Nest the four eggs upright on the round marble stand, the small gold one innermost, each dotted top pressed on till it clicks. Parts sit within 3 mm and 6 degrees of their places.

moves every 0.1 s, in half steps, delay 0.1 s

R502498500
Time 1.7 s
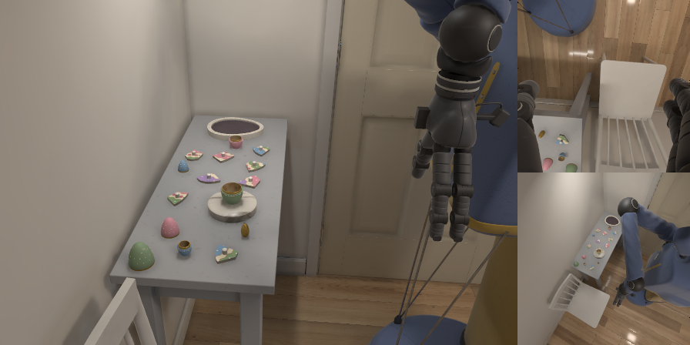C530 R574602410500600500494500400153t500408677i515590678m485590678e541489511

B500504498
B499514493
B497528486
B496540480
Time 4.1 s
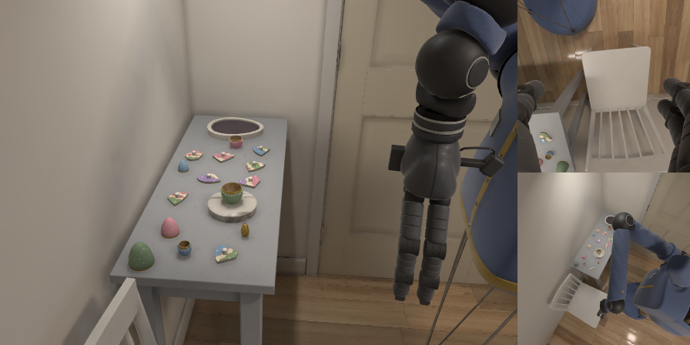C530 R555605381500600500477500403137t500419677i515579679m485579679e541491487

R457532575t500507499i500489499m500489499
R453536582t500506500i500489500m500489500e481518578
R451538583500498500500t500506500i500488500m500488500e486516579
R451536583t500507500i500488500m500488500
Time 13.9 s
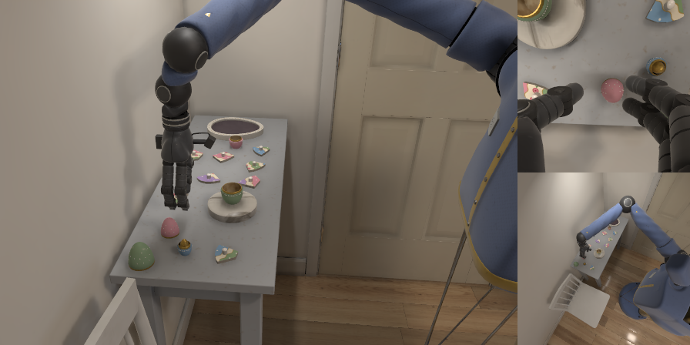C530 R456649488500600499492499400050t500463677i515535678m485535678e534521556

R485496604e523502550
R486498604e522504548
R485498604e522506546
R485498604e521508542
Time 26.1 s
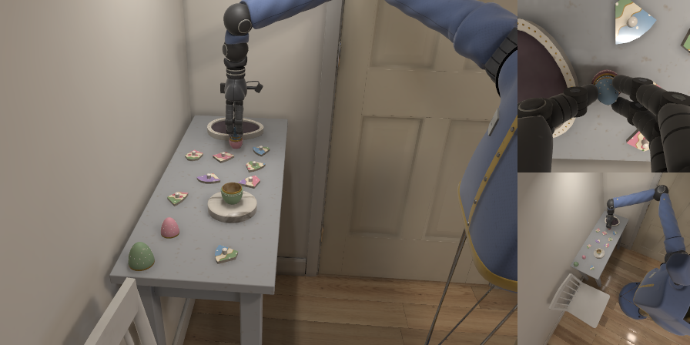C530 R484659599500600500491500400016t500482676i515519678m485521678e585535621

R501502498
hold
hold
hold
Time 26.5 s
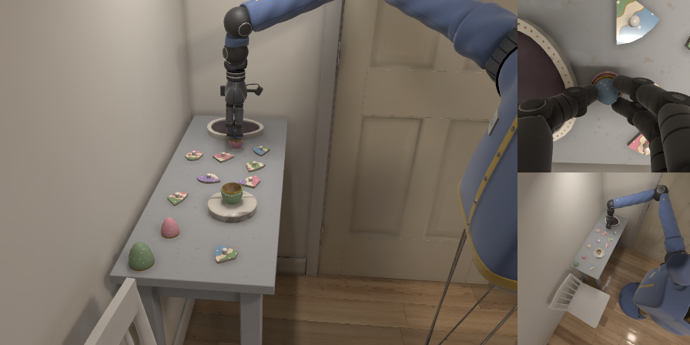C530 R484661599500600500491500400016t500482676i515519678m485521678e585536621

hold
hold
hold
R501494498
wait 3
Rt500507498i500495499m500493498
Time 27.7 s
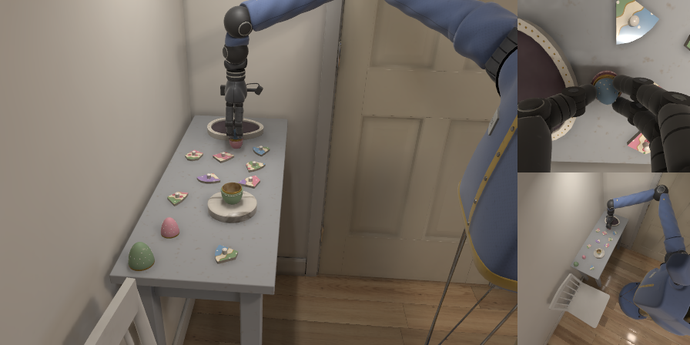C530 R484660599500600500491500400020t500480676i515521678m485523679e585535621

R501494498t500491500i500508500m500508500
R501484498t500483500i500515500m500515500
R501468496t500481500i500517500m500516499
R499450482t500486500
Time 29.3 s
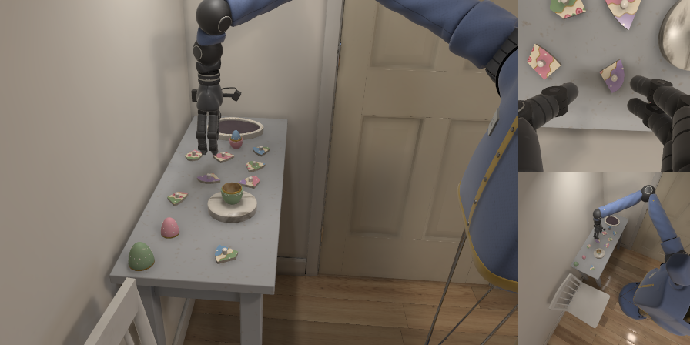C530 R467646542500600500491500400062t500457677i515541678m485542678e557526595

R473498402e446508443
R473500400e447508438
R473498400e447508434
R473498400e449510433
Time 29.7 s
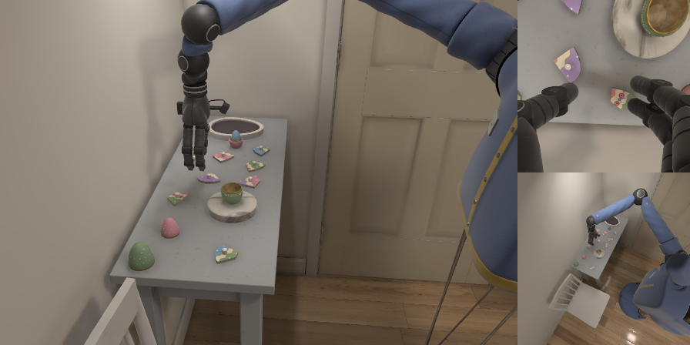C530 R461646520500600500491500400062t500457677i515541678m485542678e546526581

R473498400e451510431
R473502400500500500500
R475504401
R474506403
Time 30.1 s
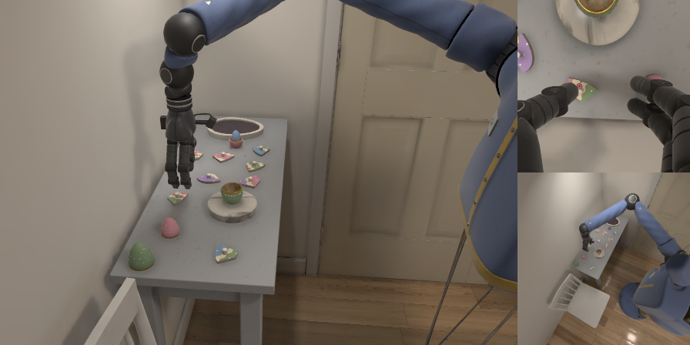C530 R455647501500600500491500400062t500457677i515541678m485542678e538527569

R474510410e460518426
R479518421e466518435
R484520438
R491522461
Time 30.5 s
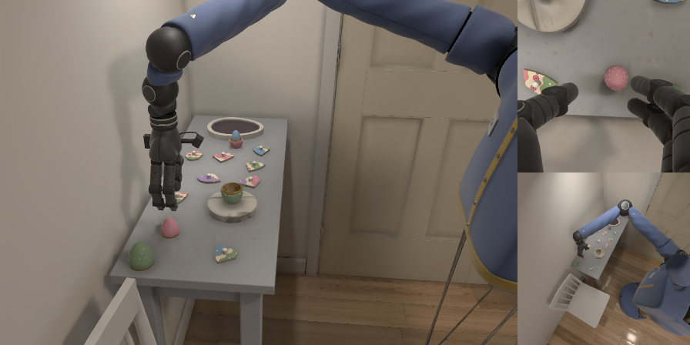C530 R449651481500600500491500400062t500457677i515541678m485542678e528532551

R496522478
R499514490
hold
hold
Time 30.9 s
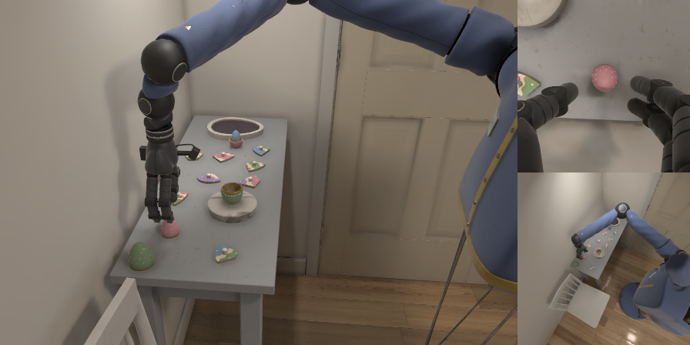C530 R448655478500600500491500400062t500457677i515541678m485542678e526534549

hold
R502518499t500505500i500495500m500495500
R502542499
R502550499t500505500i500495500m500495500
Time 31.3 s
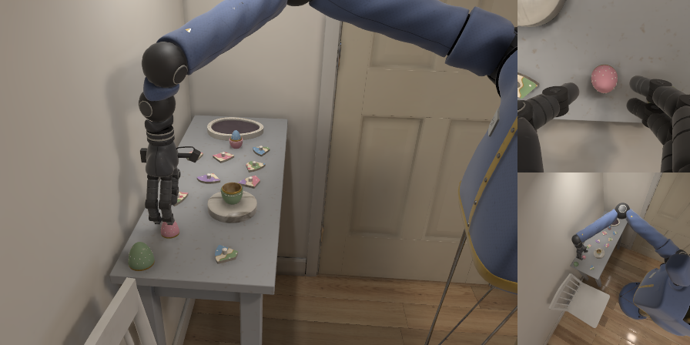C530 R448658478500600500491500400058t500459677i515539678m485540678e526535549

R502544499t500505500i500495500m500495500
R501530498t500505500i500495500m500495500
R501516498t500505500i500495500m500495500
R501506498t500505500i500495500m500495500
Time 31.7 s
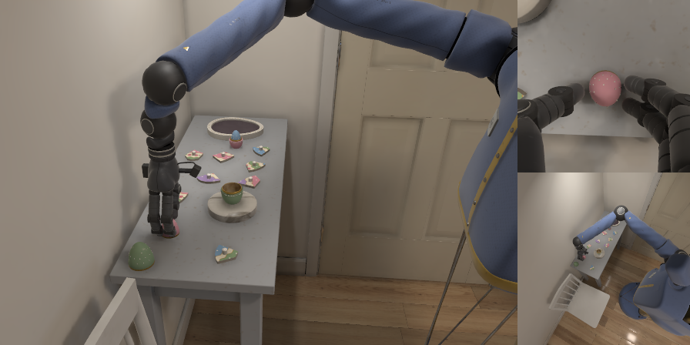C530 R448667478500600500491500400044t500466677i515532678m485533678e524542549

Rt500505500i500495500m500495500
Rt500505500i500495500m500495500
Rt500505500i500495500m500495500
Rt500505500i500495500m500495500
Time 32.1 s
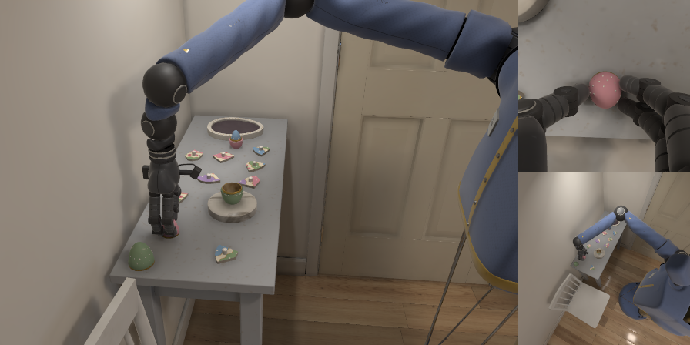C530 R448667478500600500491500400034t500472677i515527678m485528678e524543549

Rt500502500i500495500m500495500
Rt500503499i500498499m500498499
Rt500509497i500494498m500495498
Rt500515495i500491497m500491497
Rt500515494i500489496m500490497
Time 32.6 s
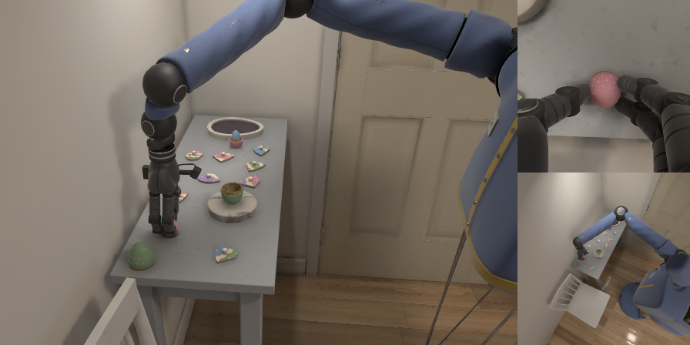C530 R448667478500600500491500400029t500473677i515525678m485525678e524543549

Rt500515495i500488496m500489497
hold
hold
hold
hold
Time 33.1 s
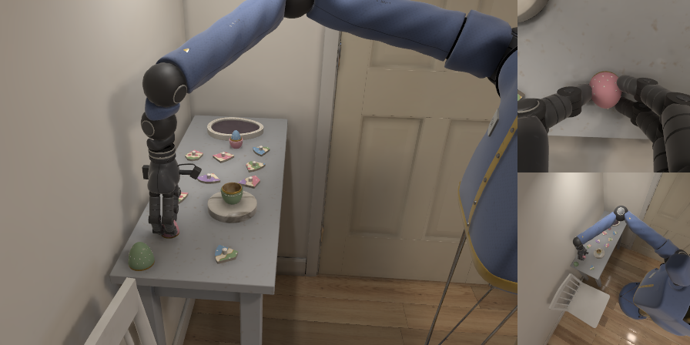C530 R448667478500600500491500400027t500475676i515525678m485525678e524543549

R502498499
hold
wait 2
R501482498e501490496
R505464503e504480499
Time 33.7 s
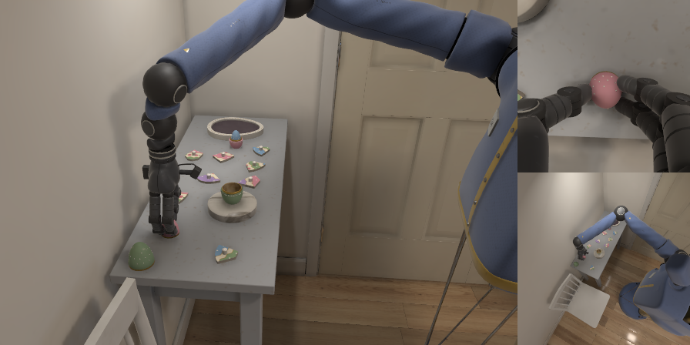C530 R448666479500600500491500400027t500475676i515525678m485525678e524541549

R510446520e514472519
R517440545e524466539
R523446572e534466559
R528460590e539474570
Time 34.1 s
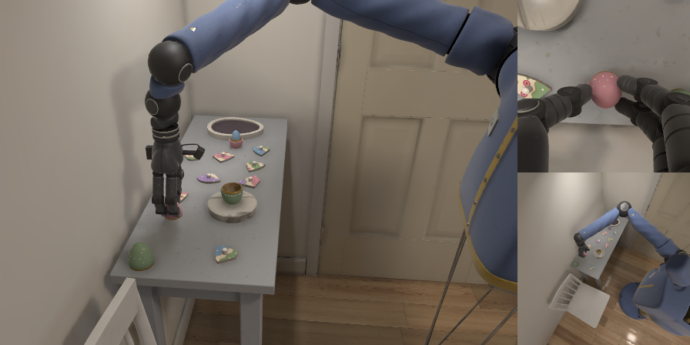C530 R451656486499600500491500400027t500475676i515525678m485525678e528535554

R530470597
R531478599
R531484599
R531486599e547492570
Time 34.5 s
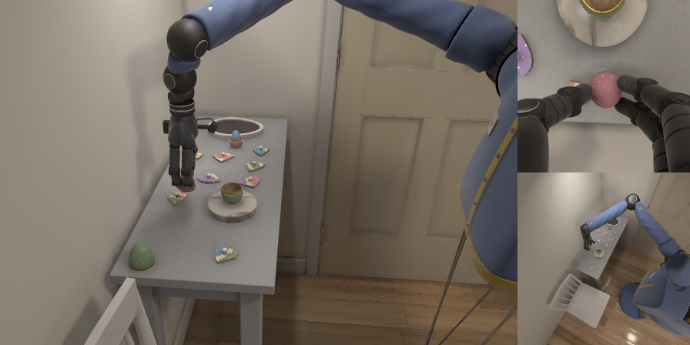C530 R458650511499600500491500400027t500475676i515525678m485525678e541530576

R532486601e548490565
R532486601e550494565
R533488601e552498564
R532488601e553498560
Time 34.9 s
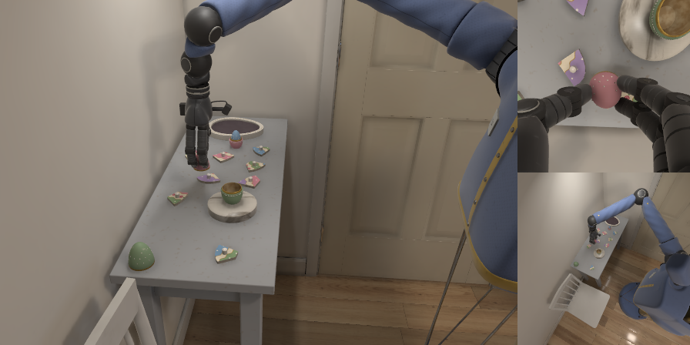C530 R465648534500600500491500400027t500475676i515525678m485525678e553527591

R532486601e554498557
R531486599e553500553
R531486599e552500549
R531486599e553500547
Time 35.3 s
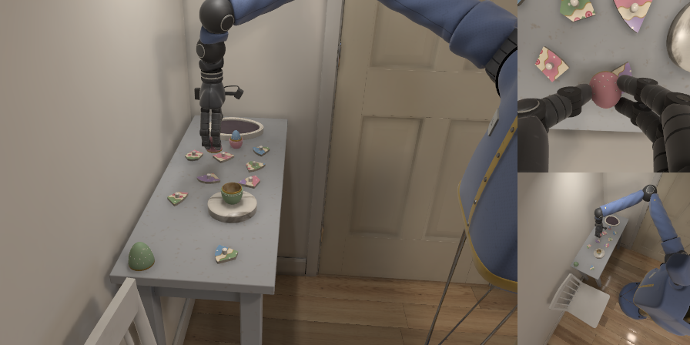C530 R471646554500600500491500400027t500475676i515525678m485525678e563526601

R532488601e553502545
R532488601e552506543
R531488599e551506539
R532492595e547506534
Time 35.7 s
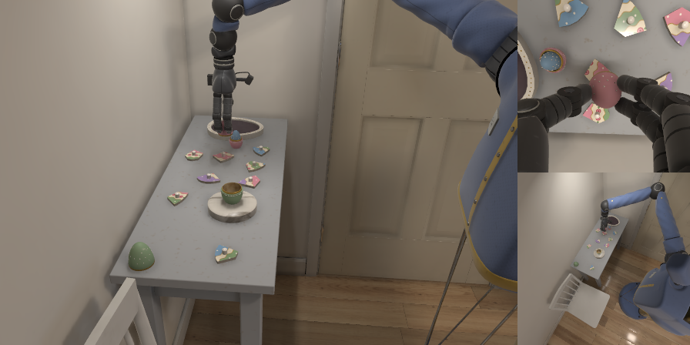C530 R478643580500600500491500400027t500475676i515525678m485525678e579526614

R526492582e539506528
R522496569e530508523
R516502549e519510515
R511506530e511510509
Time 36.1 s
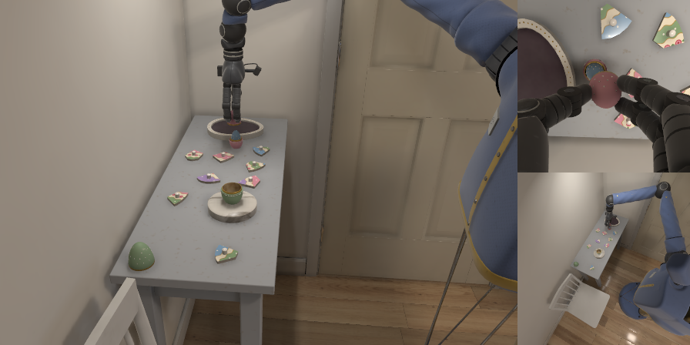C530 R483643596500600500491500400027t500475676i515525678m485525678e587527620

R506504513
hold
hold
hold
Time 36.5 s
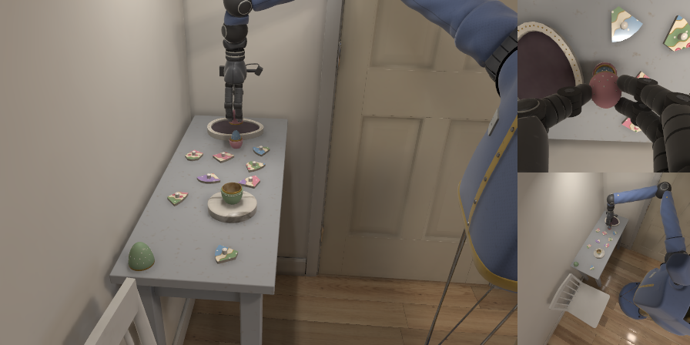C530 R484644598500600500491500400027t500475676i515525678m485525678e587528620

hold
R502514499
R504530499
R503538497
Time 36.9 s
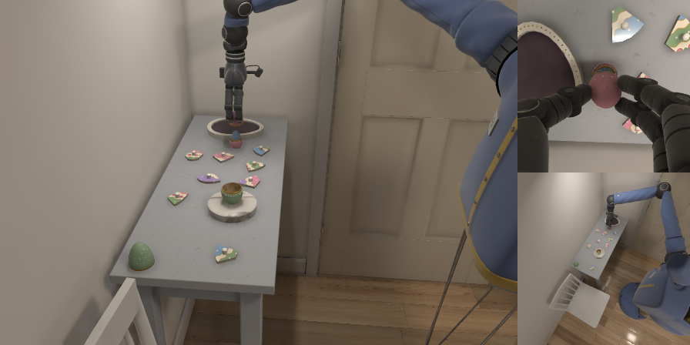C530 R484648599500600500491500400027t500475676i515525678m485525678e587530620

R501536498501500502500
R501534498
R501528498
R501518498
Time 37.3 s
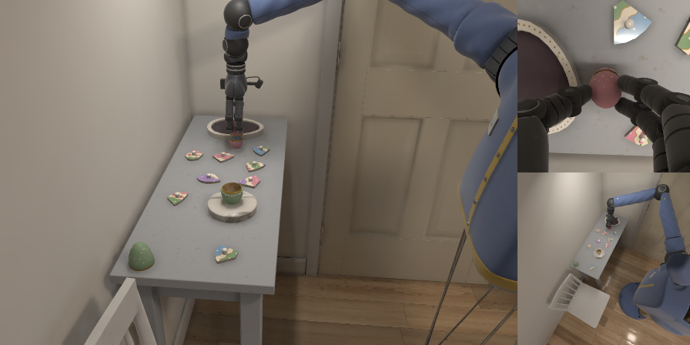C530 R484656599500600500491500400027t500475676i515525678m485525678e586534621

R501512498e491510498
R501510498e493506498
R501508498
R501508498
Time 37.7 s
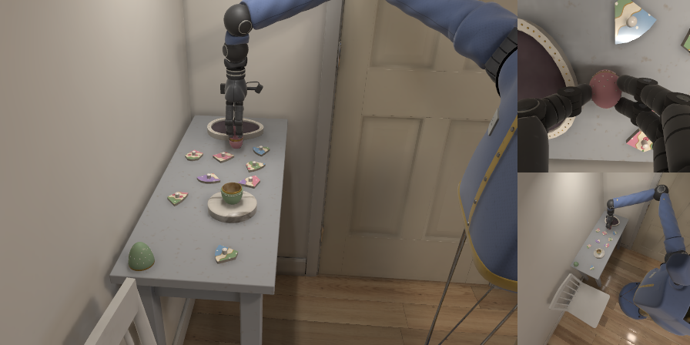C530 R484659599500600500491500400027t500475676i515525678m485525678e585534621

R501508498
R501512498
R501514498
R501514498
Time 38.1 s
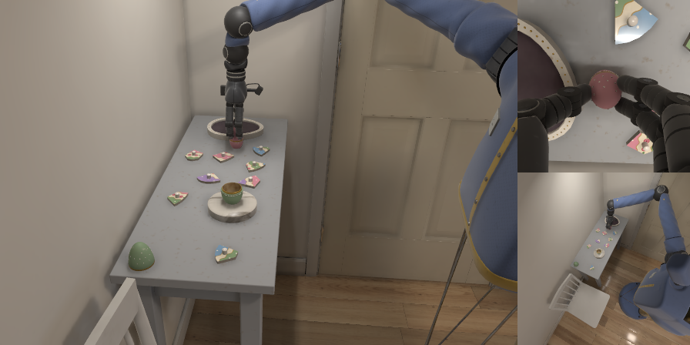C530 R484660598499600500491500400027t500475676i515524678m485525677e585536621

hold
hold
R504498499
R503480495
R502460479
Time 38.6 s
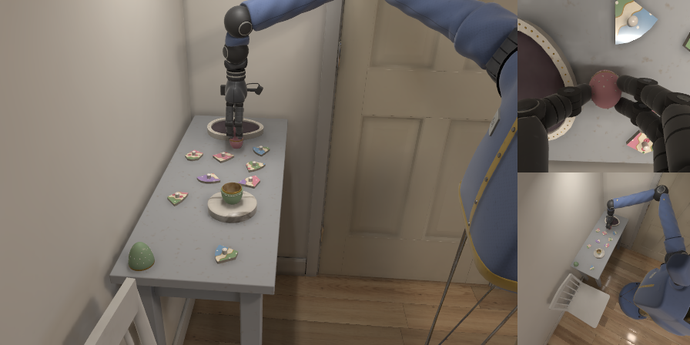C530 R484660599500600500491500400027t500475676i515524678m485525678e585536621

R504442455e499470490
R506444427
R505456409
R503468401
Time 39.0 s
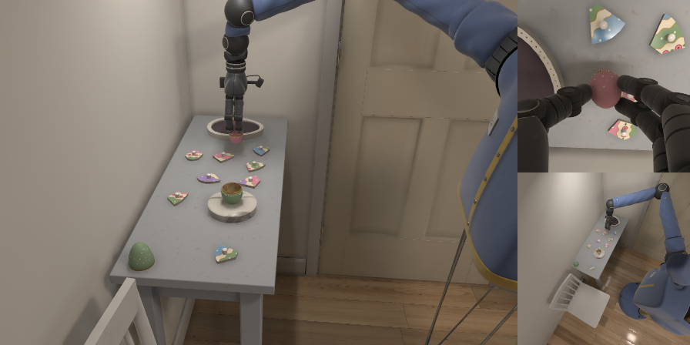C530 R484649584499600501491500400027t500475676i515525678m485525678e584529618

R502474399e467484472
R503476397e466482470
R503476397e467488472
R504478399e464490469
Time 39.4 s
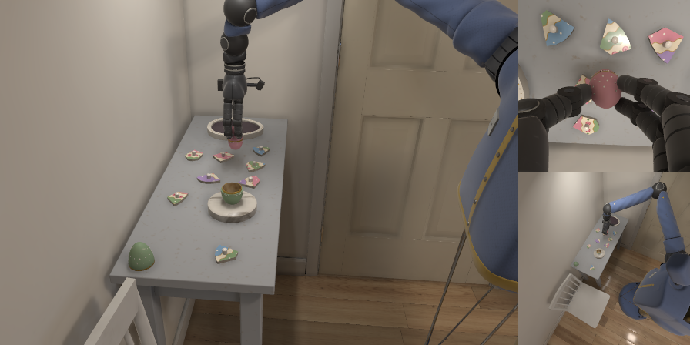C530 R485644565499600501491501400027t500475676i515525678m485525678e579526614

R503478397e461492468
R503478397e461490466
R503478397e460490462
R503480397e459490458
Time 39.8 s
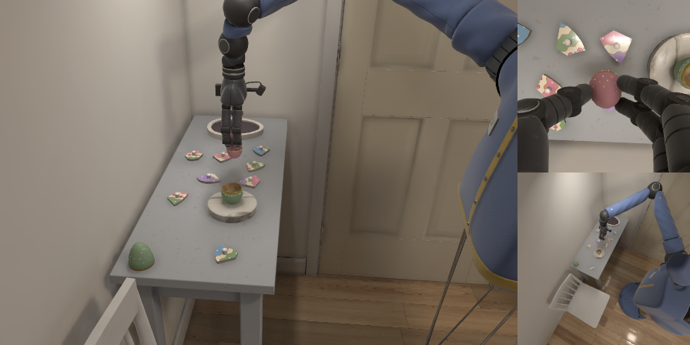C530 R485640542499600501491501400027t500475676i515525678m485525678e570522606

R504480399e458490456
R504482401e458494456
R503484403e460494455
R505488415e465496458
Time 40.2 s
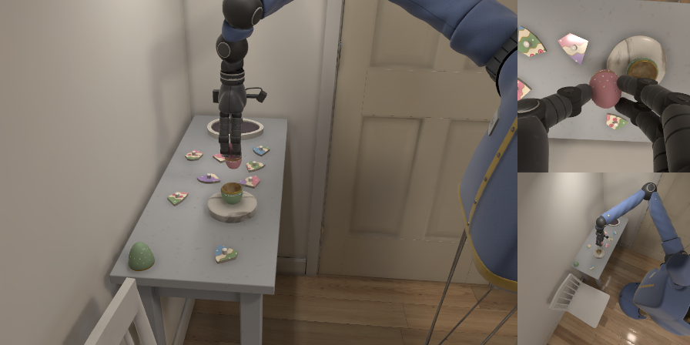C530 R486636518499600501491501400027t500475676i515525678m485525678e559518592

R505492430
R504500449
R501502466
R501502483
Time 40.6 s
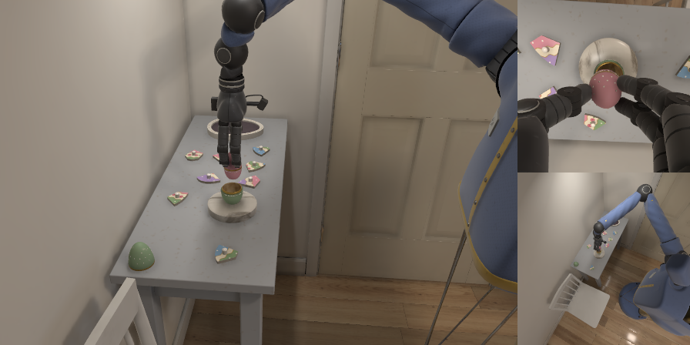C530 R486636506500600500491500400027t500475676i515525678m485525678e553518586

hold
hold
hold
R499514498
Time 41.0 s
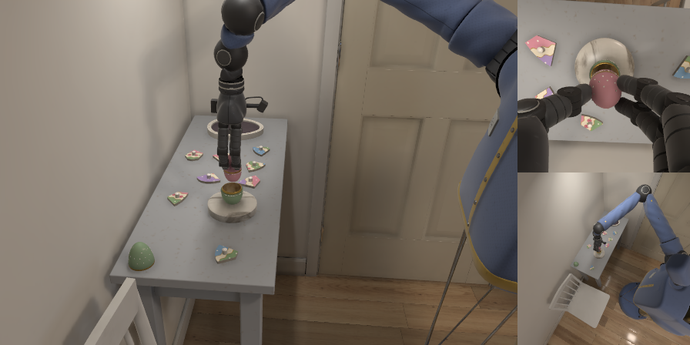C530 R486637505500600500491500400027t500475676i515525678m485525678e553518586

R499532498
R499542498
R499540498e487524500
R501534498e489520499
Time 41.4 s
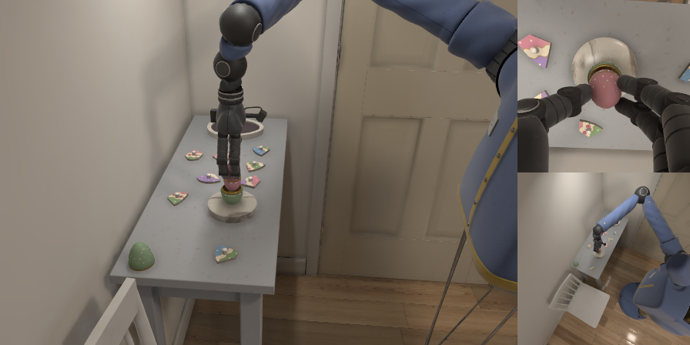C530 R486645506500600500491500400027t500475676i515525678m485525678e550523586

R501528498e492520502
R502522499
R502514499
R501508498
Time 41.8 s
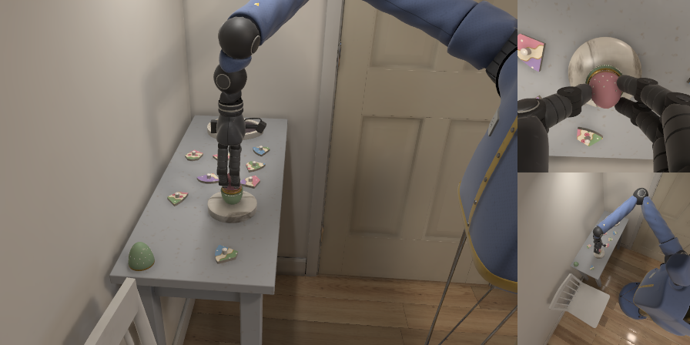C530 R486651506500600500491500400027t500475676i515525678m485525678e549526586

R501504498
hold
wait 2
Rt500507498i500494499m500494499
R501496498t500500501i500499500m500499500
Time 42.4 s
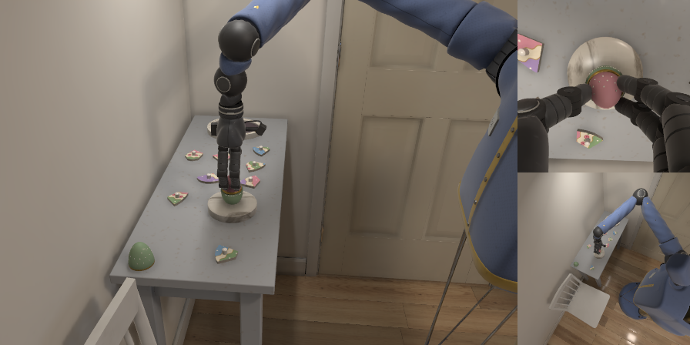C530 R486652506500600500491500400027t500475676i515525678m485525678e549527586

Rt500499500i500501500m500501500
Rt500498500i500503500m500503500
Rt500497499i500504500m500504500
R501494498t500492500i500508500m500508500
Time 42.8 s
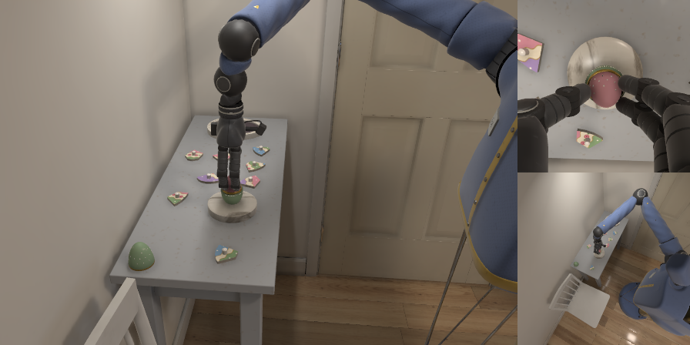C530 R486652506499600500491500400033t500472677i515528678m485528678e549527586

R501482498t500484500i500515500m500515500
R501468496t500482500i500517500m500517500
R489456482
R473452464t500493500
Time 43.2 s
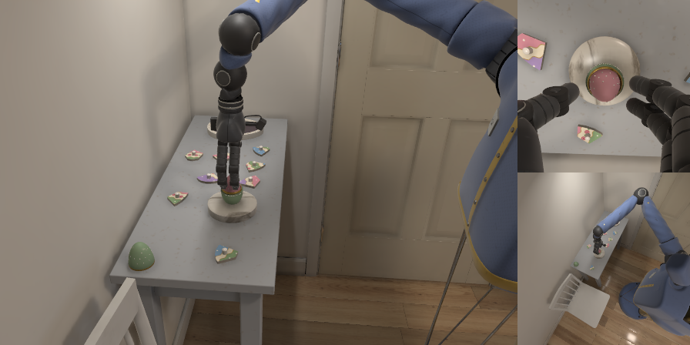C530 R484646504499600500491500400068t500454677i515544678m485545678e549524585

R452470441i500503500e464486440
R437490427e448498421
R431502420e442512415
R433508420e446518416
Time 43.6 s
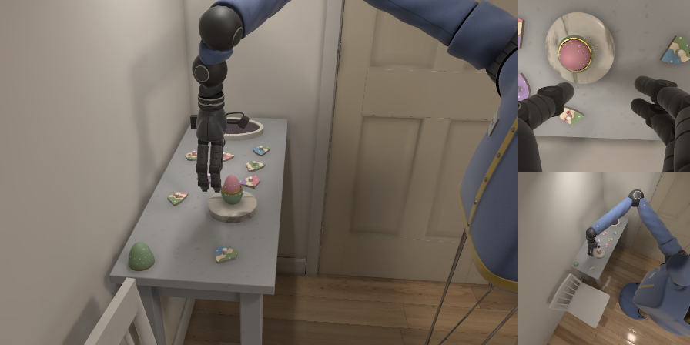C530 R471642490500600500491500400073t500452677i515547678m485547678e539522569

R433512421e448522413
R433512421e451524410
R433512420e454526407
R433516420e457528404
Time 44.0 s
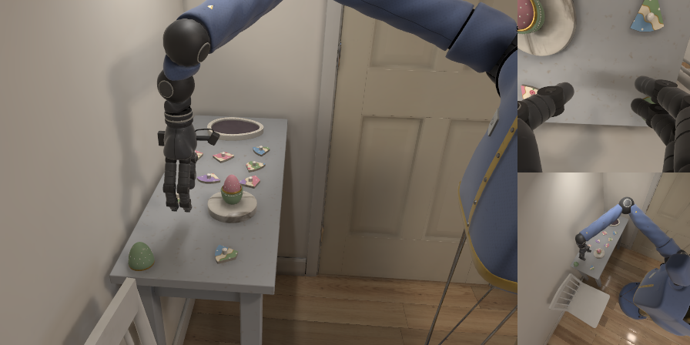C530 R456646472500600500491500400073t500452677i515547678m485547678e529526548

R433514422
R437516427
R446518437
R456516448
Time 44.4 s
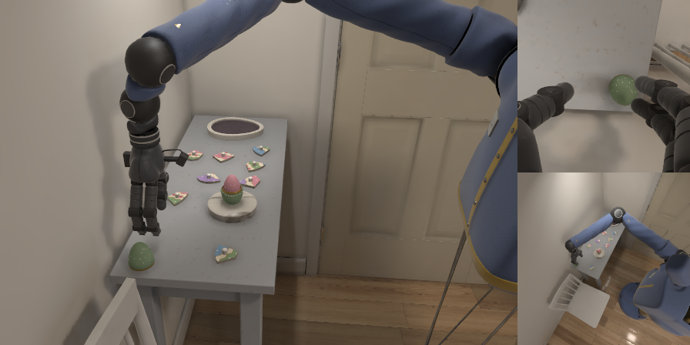C530 R442650457500600500491500400073t500452677i515547678m485547678e521532527

R468516463
R481514476500500500500
R492506488
hold
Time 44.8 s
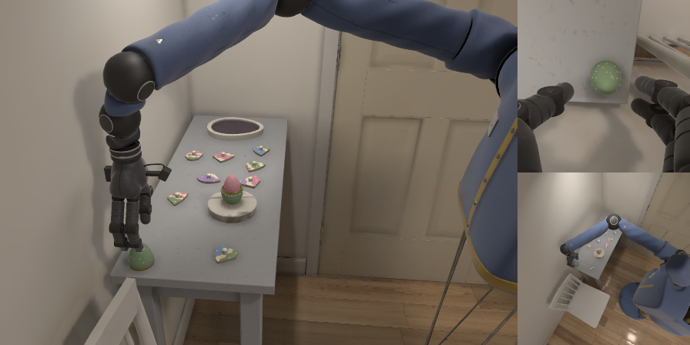C530 R437653451501600500491500400073t500452677i515547678m485547678e519536518

R502498499
hold
R501502498t500504500i500496500m500496500
R501522498t500505500i500495500m500495500
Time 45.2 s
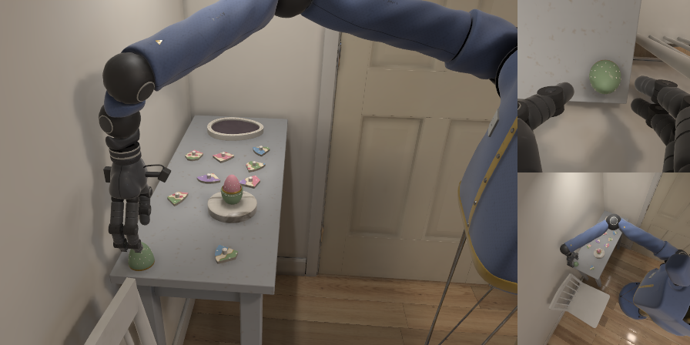C530 R437653451500600500491500400073t500452677i515547678m485547678e519536519

R501544498t500505500i500495500m500495500e493532496
R501554498t500505500i500495500m500495500e492534494
R499548498t500505500i500495500m500495500
R502534499t500505500i500495500m500495500
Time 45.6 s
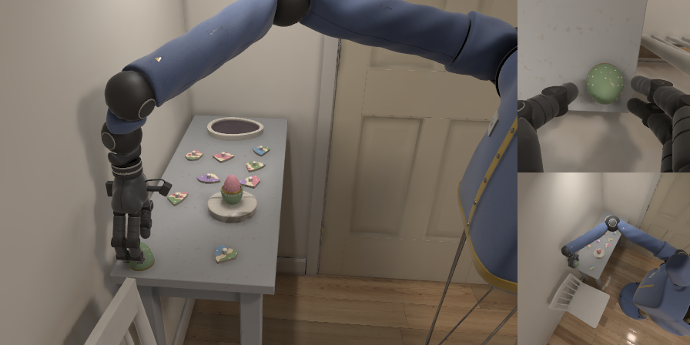C530 R436664451501600500491500400059t500459677i515540678m485540678e517543518

R502520499t500505500i500494500m500495500
R502506499t500505500i500494500m500495500
Rt500506500i500494500m500495500
Rt500506500i500494500m500494500
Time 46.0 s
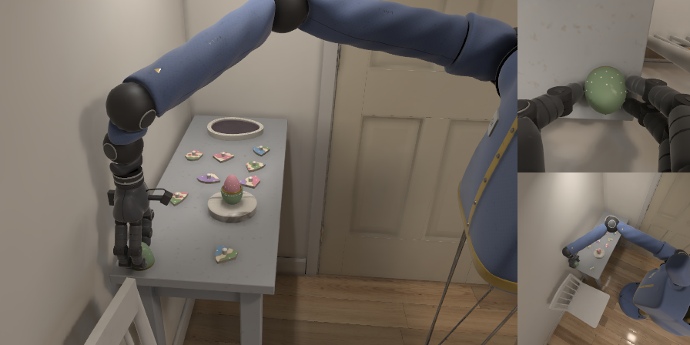C530 R437667451500600500491500400047t500465677i515534678m485534678e517544518

R501498498t500501500i500499500m500494500
Rt500505499i500496499m500496499
Rt500512497i500492498m500493498
Rt500517495i500488497m500489497
Rm500489497
Rt500516495i500487496m500487496
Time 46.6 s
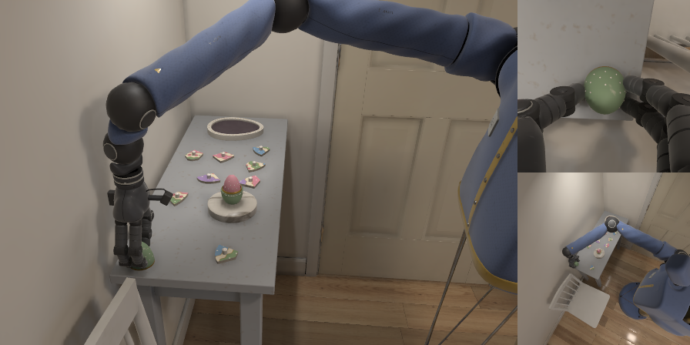C530 R437667451500600500491500400043t500467677i515532678m485533678e517545518

hold
Ri500487497
hold
hold
R502482499
